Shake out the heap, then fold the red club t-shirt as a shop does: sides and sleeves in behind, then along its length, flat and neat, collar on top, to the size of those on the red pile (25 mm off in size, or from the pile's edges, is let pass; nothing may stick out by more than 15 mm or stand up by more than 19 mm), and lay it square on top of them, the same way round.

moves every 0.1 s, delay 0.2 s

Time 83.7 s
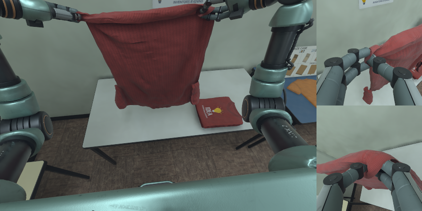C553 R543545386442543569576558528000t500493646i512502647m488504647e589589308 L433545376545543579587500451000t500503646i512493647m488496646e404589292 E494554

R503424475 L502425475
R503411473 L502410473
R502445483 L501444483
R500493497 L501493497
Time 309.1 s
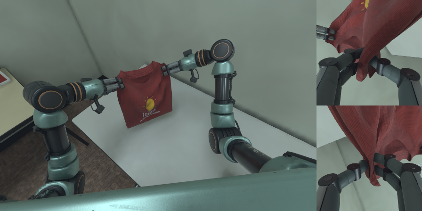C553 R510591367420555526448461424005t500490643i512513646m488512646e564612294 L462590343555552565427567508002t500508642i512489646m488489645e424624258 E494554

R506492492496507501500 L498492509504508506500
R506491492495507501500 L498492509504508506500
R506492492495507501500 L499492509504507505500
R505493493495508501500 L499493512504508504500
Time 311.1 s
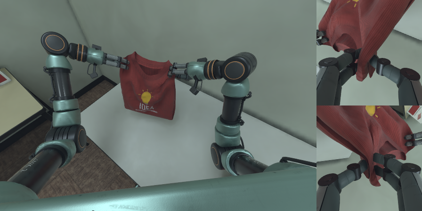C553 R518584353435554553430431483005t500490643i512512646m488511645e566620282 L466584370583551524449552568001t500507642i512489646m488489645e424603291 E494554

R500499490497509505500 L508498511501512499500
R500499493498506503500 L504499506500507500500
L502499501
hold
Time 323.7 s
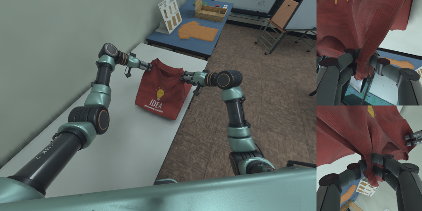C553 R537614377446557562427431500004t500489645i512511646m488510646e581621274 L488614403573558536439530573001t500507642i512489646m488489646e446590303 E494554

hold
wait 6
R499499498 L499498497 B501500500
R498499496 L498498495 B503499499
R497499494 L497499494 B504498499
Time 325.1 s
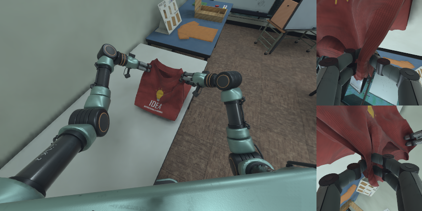C553 R536614376446557562427432500004t500489645i512511646m488510646e581621272 L487614402573558536439530573001t500507642i512489646m488489646e445592301 E494554

R494499488 L494499487 B511496498
R494499486 L494499487 B512495498
R494499485 L494498485 B513495498
R494499485 L492498484 B514494498
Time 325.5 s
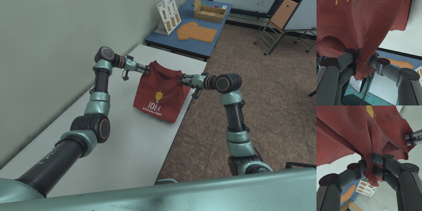C553 R534614372446557562427432500004t500489645i512511646m488510646e580623270 L485614397572558537438530572001t500507642i512489646m488489646e445597298 E494554

R493499485500499500500 L492499483 B514494497
R493499484 L492499483500499500500 B515494497
R493499483 L493499483 B516494498
R492498482 L492499481 B517494498
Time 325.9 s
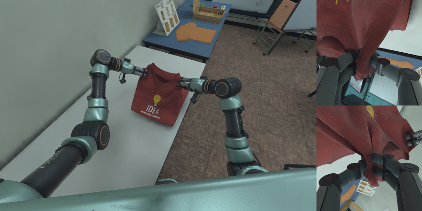C553 R532614367446557562427432500004t500489645i512511646m488510646e578624266 L483614392572558537438530572001t500507642i512489646m488489646e444603294 E494554

R492499484500499500500 L492500482 B516494497
R493499483 L492499482 B516494497
R493499482 L492498482 B516494497
R493499483 L493499482500499500500 B515494498
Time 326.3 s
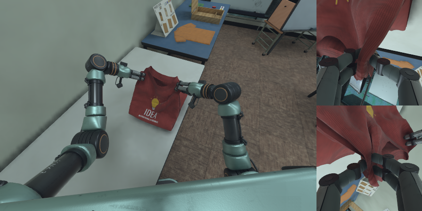C553 R528614360445557561427432499004t500489645i512511646m488510646e575626260 L479614384572559538437531572001t500507642i512489646m488489646e443608288 E494554

R493499484500499500500 L493499483 B515494498
R493499484 L493499483 B515494498
R494499485 L493499484 B514494497
R494499487 L494499486 B513495497
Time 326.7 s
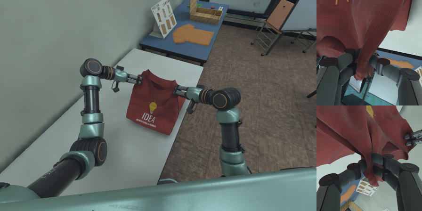C553 R525614353445557561427431498004t500489645i512511646m488510646e570628255 L476614378571559539437530571001t500507642i512489646m488489646e441613283 E494554

R495499487 L495499487 B512495498
R495499487 L495498486 B511496499
R496499488500499499500 L495499488 B510496499
R497499491 L496499490500499500500 B509497498
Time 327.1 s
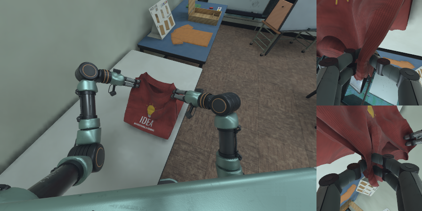C553 R523614348444557560427431498004t500489645i512511646m488510646e565629250 L474614372571559539437530571001t500507642i512489646m488489646e438616278 E494554

R497499492 L497499491 B508497498
R498499494 L498499494 B506498499
R498499494 L498499495 B504498500
L498499495
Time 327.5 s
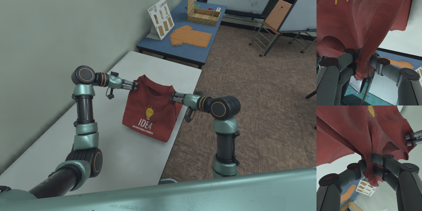C553 R522614344444557560427432497004t500489645i512511646m488510646e560629247 L472614368571559539436531570001t500507642i512489646m488489646e437618275 E494554

hold
hold
hold
R500499499
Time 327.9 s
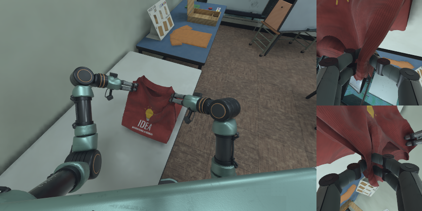C553 R521614343444558560427432497004t500489645i512511646m488510646e558629245 L471614367571559539436531570001t500507642i512489646m488489646e436618274 E494554

hold
hold
hold
hold
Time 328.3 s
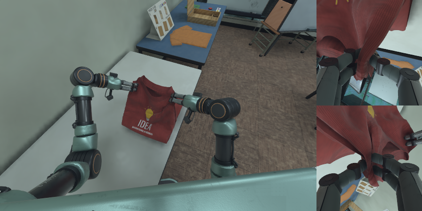C553 R521614343444558560427432497004t500489645i512511646m488510646e558629246 L471614367571559539436531570001t500507642i512489646m488489646e436618274 E494554

hold
R502502502499500501500 L502502502499500500500
R503505505498500502500 L503504505499501500500
R505506507498500502500 L504506507498501500500
R505506507499499502500 L505506507498501500500
R504506506498499502500 L504505507
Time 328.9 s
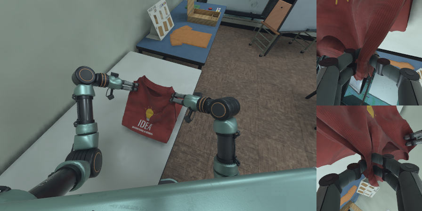C553 R522615344443558559428431498004t500489645i512511646m488510646e562629247 L472615368571559538437532571001t500507642i512489646m488489646e437618276 E494554

R504506506498500502500 L504505506499501500500
R504505506498500502500 L503505506498501500500
R504505506498500502500 L503505507498501501500
R504506506498500503500 L504505507498501501500
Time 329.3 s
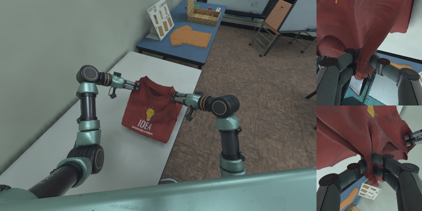C553 R523618347441558557430429499004t500489645i512511646m488510646e569629249 L474618371572560536437533570001t500507642i512489646m488489646e438616278 E494554

R504506507499500503500 L504506506
R504506506498500502500 L504505506498500500500
R504505506498499502500 L504505507498500500500
R504506506498499502500 L504506507498501500500
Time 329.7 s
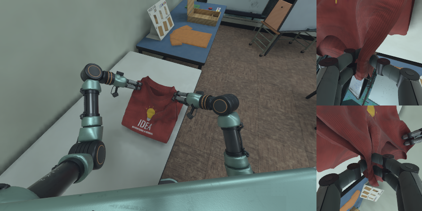C553 R525621350439557555432426501004t500489645i512511646m488510646e575628251 L475621374572561533438535570001t500507642i512489646m488489646e440614281 E494554

R505506507498500502500 L503506507
R504505507498500502500 L503505507499501500500
R504505506499500502500 L503505506498501500500
R504506506499500502500 L503505506498501500500
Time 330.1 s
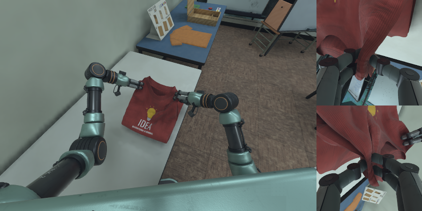C553 R527624354437557553435424503004t500489645i512511646m488510646e580626253 L477624378572562530439537570001t500507642i512489646m488489646e441612284 E494554

R504507506498500502500 L504506506498501500500
R504506507498500502500 L504506507499500501500
R504506507498500502500 L504506507
R504506507498500501500 L504506507500499501500
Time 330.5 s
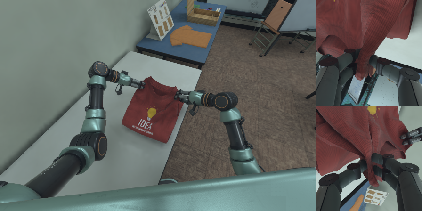C553 R528627357435556552437423505004t500489645i512511646m488510646e582626255 L479627381573563527440539570001t500507642i512489646m488489646e441609287 E494554

R504506506498500501500 L503506507500499501500
R503506506498500502500 L503506507500499502500
R504507507498500502500 L503506506500499502500
R504507507 L504506506500499502500
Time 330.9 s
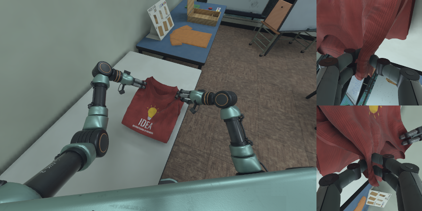C553 R530630360434556550438422507004t500489645i512511646m488510646e584625257 L480630384571564528438539569001t500507642i512489646m488489646e443607289 E494554

R504506507498500501500 L503506507500499501500
R503506506498500502500 L503505507500499501500
R504506506498500502500 L503506506500499501500
R504506507 L504506506500499502500
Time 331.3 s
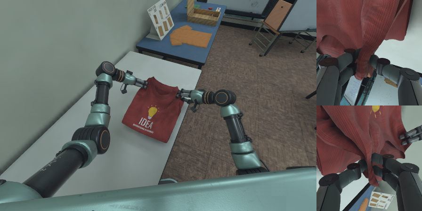C553 R532632363433556548440420509004t500489645i512511646m488510646e584624260 L482632387570566528437538568001t500507642i512489646m488489646e444605291 E494554

R504506507498500501500 L503506506500499502500
R503507507498500501500 L503506507500498501500
R504507507498500502500 L503506507500499501500
R504506507498500502500 L504506507500499501500
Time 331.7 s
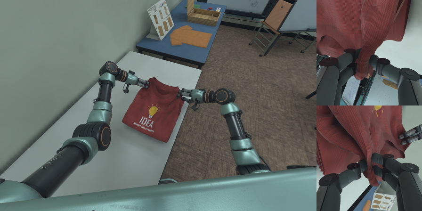C553 R533636366431556546442419511004t500489645i512511646m488510646e585623262 L483636390568568529435536567001t500507642i512489646m488489646e445602294 E494554

R504506506 L504506506500499502500
R503506506498500501500 L504506507
R503506506498500501500 L503505506500499501500
R502503504499500501500 L501503503
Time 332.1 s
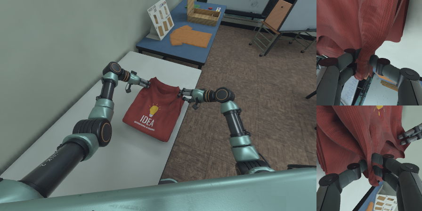C553 R535639369430556545444418513004t500489645i512511646m488510646e585623265 L485639394566569530433535566001t500507642i512489646m488489646e446599296 E494554

hold
hold
hold
hold
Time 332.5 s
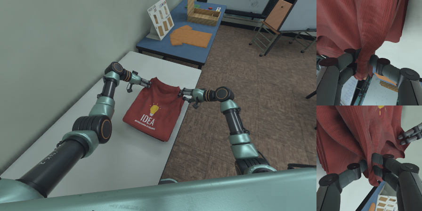C553 R536641371429555544445418514004t500489645i512511646m488510646e585622267 L486641395565569530433535565001t500507642i512489646m488489646e447597298 E494554

hold
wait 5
R499499498 L499499498 B501499500
R498499497 L498499497 B502499500
R498499496 L498499495 B503498500
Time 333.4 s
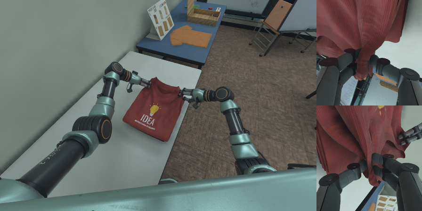C553 R536641371429555544445418514004t500489645i512511646m488510646e585622267 L486640395565570530433535565001t500507642i512489646m488489646e447597298 E494554

R498499495 L498499494 B504498500
R497499493 L497498494 B505497500
R497499492 L497498493 B506496501
R497498492 L497499492 B507496501
